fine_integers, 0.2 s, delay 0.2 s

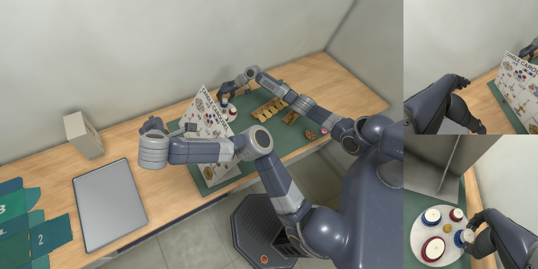R 697 -227 65, 0 0 -100, 75 67 1, 29, tips 14 25 124, 23 69 126, 6 69 125, -10 43 56, -22 41 51. L 601 290 388, 2 -23 -97, -93 35 -10, 96, tips 15 12 123, 21 -106 124, 4 -106 125, -13 -107 122, -28 -104 102. Base. Camera 297 474 981, 32 -40 -86, -74 -67 4
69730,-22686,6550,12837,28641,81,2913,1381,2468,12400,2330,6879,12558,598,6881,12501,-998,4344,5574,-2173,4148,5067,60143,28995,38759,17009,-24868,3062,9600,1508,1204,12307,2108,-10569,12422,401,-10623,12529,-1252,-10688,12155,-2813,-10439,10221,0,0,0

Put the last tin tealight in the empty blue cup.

69729,-22625,5274,12836,28645,73,1450,1459,3548,12173,2253,6294,12439,592,6449,12401,-1029,4286,5595,-2134,4149,5066,60156,28994,38751,17008,-24865,3054,9600,1508,1204,12307,2108,-10569,12422,401,-10622,12529,-1252,-10688,12155,-2813,-10439,10221,0,4,-1
